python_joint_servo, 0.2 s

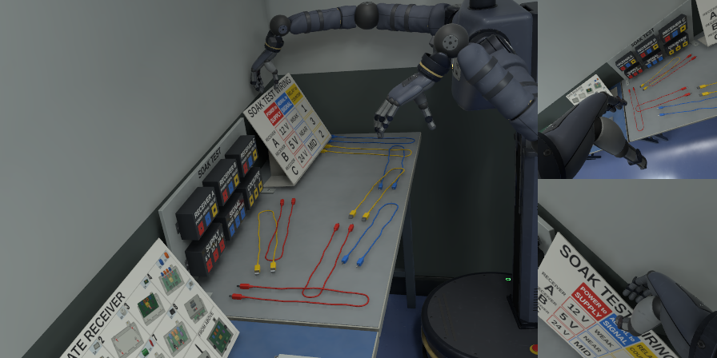R joints 95 31 -91 52 -100 69 -153, 730 -280 298, -16 1 -99, 98 -7 -16, 40, tips 15 20 124, 21 74 126, 4 74 126, -13 75 122, -28 77 109. L joints -34 66 81 128 89 -101 15, 316 462 394, 0 0 -100, -100 0 0, 96, tips 15 12 123, 21 -106 124, 4 -106 125, -13 -107 122, -28 -104 102. Torso joints 757. Base. Camera 419 1833 953, 15 -89 -43, -98 -10 -15
right.servo_j([1.662, 0.548, -1.586, 0.908, -1.741, 1.208, -2.675])
right.gripper.move(0.040)
right.move_thumb(0.015, 0.020, 0.124)
right.move_index(0.021, 0.074, 0.126)
right.move_middle(0.004, 0.074, 0.126)
right.move_ring(-0.013, 0.075, 0.122)
right.move_little(-0.028, 0.077, 0.109)
left.servo_j([-0.597, 1.156, 1.416, 2.235, 1.558, -1.767, 0.258])
left.gripper.move(0.096)
left.move_thumb(0.015, 0.012, 0.123)
left.move_index(0.021, -0.106, 0.124)
left.move_middle(0.004, -0.106, 0.125)
left.move_ring(-0.013, -0.107, 0.122)
left.move_little(-0.028, -0.104, 0.102)
torso.move(0.757)
base.move(0.000, 0.000, 0.000)

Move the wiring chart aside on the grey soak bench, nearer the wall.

right.servo_j([1.691, 0.533, -1.576, 0.878, -1.730, 1.238, -2.696])
right.move_thumb(0.015, 0.019, 0.124)
right.move_little(-0.028, 0.076, 0.109)
left.servo_j([-0.598, 1.158, 1.416, 2.235, 1.558, -1.766, 0.260])
